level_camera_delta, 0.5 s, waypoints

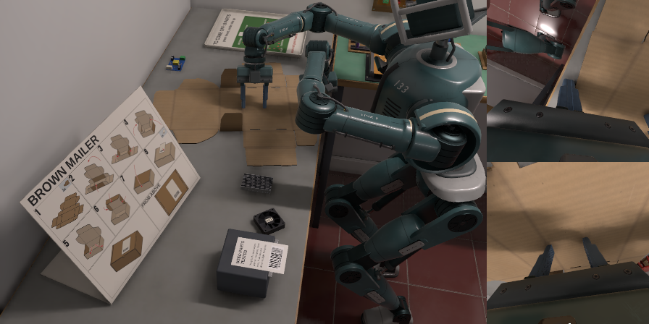R 44 929 1258, 0 93 -37, 100 0 1, 56. L 247 930 1239, 12 99 1, -99 12 -2, 0. Base. Camera 946, 1 69 73, 100 -1 0

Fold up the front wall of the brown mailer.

R501515500500500500500 L484501500500500500500 B500500500
